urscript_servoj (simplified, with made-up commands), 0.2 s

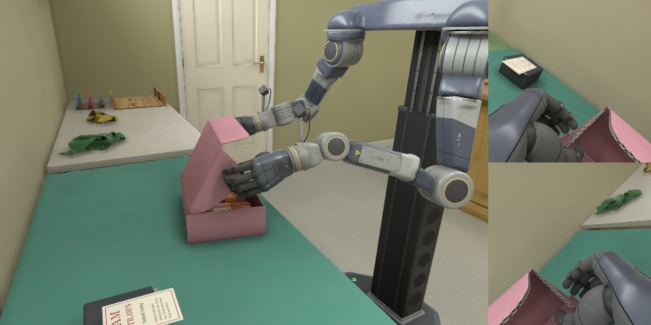R joints 87 39 -116 114 -33 -53 150, 531 -226 185, 84 42 -34, 45 -89 0, 29, tips 15 23 124, 21 67 125, 4 65 125, -12 66 121, -27 71 110. L joints 24 14 -47 97 -7 -34 95, 594 33 184, 56 -75 -34, -80 -60 0, 23, tips 15 -25 124, 21 -62 126, 4 -65 125, -13 -66 121, -28 -69 110. Torso joints 593. Base. Camera 891 715 485, -41 -84 -35, -90 44 0
right: servoj([1.5209, 0.6724, -2.0258, 1.9960, -0.5680, -0.9296, 2.6156])
right: rq_move(179)
right: set_thumb([0.015, 0.023, 0.124])
right: set_index([0.021, 0.067, 0.125])
right: set_middle([0.004, 0.065, 0.125])
right: set_ring([-0.012, 0.066, 0.121])
right: set_little([-0.027, 0.071, 0.110])
left: servoj([0.4213, 0.2405, -0.8155, 1.6946, -0.1250, -0.5880, 1.6577])
left: rq_move(193)
left: set_thumb([0.015, -0.025, 0.124])
left: set_index([0.021, -0.062, 0.126])
left: set_middle([0.004, -0.065, 0.125])
left: set_ring([-0.013, -0.066, 0.121])
left: set_little([-0.028, -0.069, 0.110])
set_torso([0.593])
set_base([0.000, 0.000, 0.0000])

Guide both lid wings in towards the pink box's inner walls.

right: servoj([1.5098, 0.6643, -2.0161, 1.9874, -0.5717, -0.9305, 2.6131])
right: rq_move(187)
right: set_thumb([0.015, 0.022, 0.124])
right: set_index([0.021, 0.063, 0.125])
right: set_middle([0.004, 0.060, 0.125])
right: set_ring([-0.012, 0.061, 0.121])
right: set_little([-0.027, 0.066, 0.110])
left: servoj([0.4122, 0.2418, -0.8129, 1.6896, -0.1373, -0.5860, 1.6704])
left: rq_move(216)
left: set_thumb([0.015, -0.029, 0.124])
left: set_index([0.021, -0.056, 0.126])
left: set_middle([0.004, -0.060, 0.125])
left: set_ring([-0.013, -0.061, 0.121])
left: set_little([-0.028, -0.063, 0.110])
set_base([0.000, 0.000, 0.0001])
